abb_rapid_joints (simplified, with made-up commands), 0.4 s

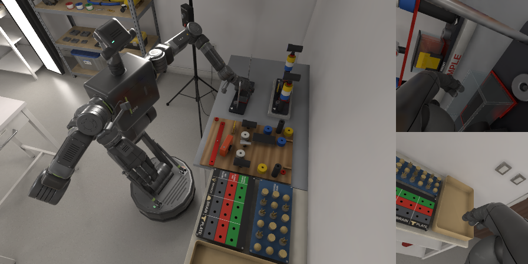R joints 98 64 -48 115 -95 109 -134, 380 -306 450, 0 0 -100, 100 0 0, 96, tips 15 -12 123, 21 106 124, 4 106 125, -13 107 122, -28 104 102. L joints 93 93 -125 105 24 -45 53, 360 600 57, -6 46 -88, -98 -17 -2, 85, tips 15 3 124, 23 -97 126, 6 -97 125, -10 -41 64, -22 -40 58. Torso joints 382. Base. Camera 770 -511 1126, -36 50 -79, 84 54 -5
T_ROB_R: MoveAbsJ [97.8,64.3,-47.7,115.4,-95.2,109.0,-134.4], v10, fine, tool0;
T_ROB_R: g_MoveTo 96.0;
T_ROB_R: Set_thumb [15.0,-12.0,123.1];
T_ROB_R: Set_index [21.1,105.6,124.2];
T_ROB_R: Set_middle [4.0,106.3,125.3];
T_ROB_R: Set_ring [-12.5,106.7,121.6];
T_ROB_R: Set_little [-28.1,104.4,102.2];
T_ROB_L: MoveAbsJ [92.8,92.6,-124.9,104.9,23.5,-45.5,52.7], v10, fine, tool0;
T_ROB_L: g_MoveTo 84.8;
T_ROB_L: Set_thumb [14.9,3.1,124.1];
T_ROB_L: Set_index [23.2,-96.8,125.6];
T_ROB_L: Set_middle [6.5,-96.6,125.4];
T_ROB_L: Set_ring [-10.3,-40.6,63.9];
T_ROB_L: Set_little [-22.0,-39.8,58.0];
Set_torso [382.4];
Set_base [0.0,0.0,0.0];

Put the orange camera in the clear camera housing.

T_ROB_L: MoveAbsJ [93.7,94.4,-122.5,106.5,26.3,-47.0,48.5], v30, fine, tool0;
T_ROB_L: g_MoveTo 84.9;
T_ROB_L: Set_thumb [14.7,3.7,124.3];
T_ROB_L: Set_index [23.3,-97.2,125.6];
T_ROB_L: Set_middle [6.6,-96.3,125.4];
T_ROB_L: Set_ring [-10.3,-40.6,65.7];
T_ROB_L: Set_little [-21.4,-38.8,59.7];
Set_base [0.1,0.0,0.0];
